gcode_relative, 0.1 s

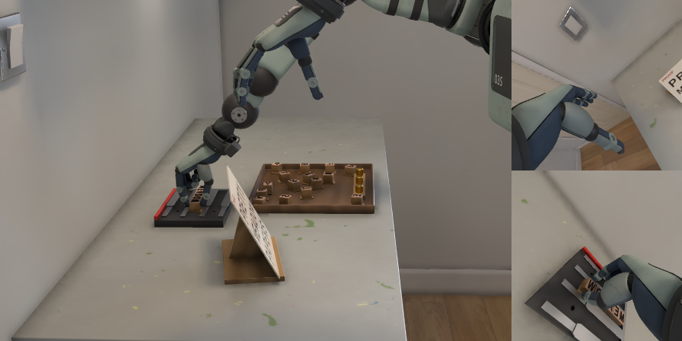R 639 -271 34, 0 0 -100, 97 -23 0, 10, tips 13 22 104, 13 52 106, 6 37 53, -8 36 47. L 521 213 328, 0 0 -100, -100 0 0, 81, tips 13 10 103, 18 -89 104, 3 -89 105, -11 -90 102. Base. Camera 642 1304 540, -8 -96 -28, -100 9 -4

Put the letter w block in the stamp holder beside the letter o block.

T1 G91 G1 X-0.1 Y0.5 Z0.4 A0.0 B0.0 C0.0 S10.7
T1 M100 (thumb) 0.1 -1.1 0.1
